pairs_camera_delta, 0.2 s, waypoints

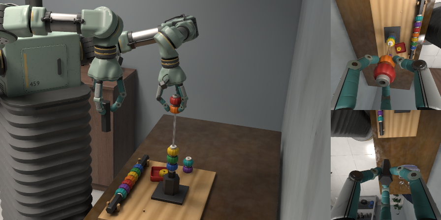R -170 -8 1217, -5 93 38, 67 31 -68, 21, tips 0 -19 146, 17 9 146, -16 8 147. L 35 -14 1492, 11 91 41, -98 18 -13, 37, tips 0 26 147, 22 -13 147, -24 -14 147. Base. Camera 925, 5 -92 -38

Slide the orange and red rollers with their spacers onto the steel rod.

R: position x=+0 y=+0 z=+0 grip=-15 thumb thumb_x=+0 thumb_y=+9 thumb_z=-4 index index_x=-10 index_y=-7 index_z=-5 middle middle_x=+9 middle_y=-7 middle_z=-5 | L: position x=-1 y=+20 z=+8 rotation rx=-0.1 ry=+0.0 rz=+0.0 grip=-15 thumb thumb_x=+0 thumb_y=-4 thumb_z=-1 index index_x=-6 index_y=+2 index_z=-2 middle middle_x=+6 middle_y=+4 middle_z=-1 | base forward=+0 left=+0 turn_left=+0.0
